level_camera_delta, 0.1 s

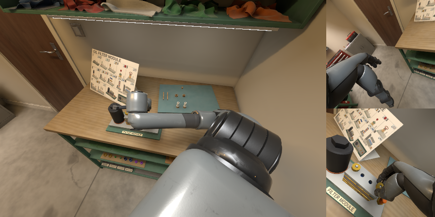R -104 502 412, -1 100 -1, 7 1 100, 17, tips 17 29 124, 25 62 124, 6 64 124, -14 42 57. L -547 370 48, 0 100 0, 74 0 -67, 96, tips 17 13 122, 29 -106 123, 6 -107 125, -18 -107 121. Base. Head -48 48. Camera 624, 0 74 67, 100 0 0

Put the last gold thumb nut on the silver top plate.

R498500500500524499485t501509498i500498500m500496499r500500500 L501500501 B500500500
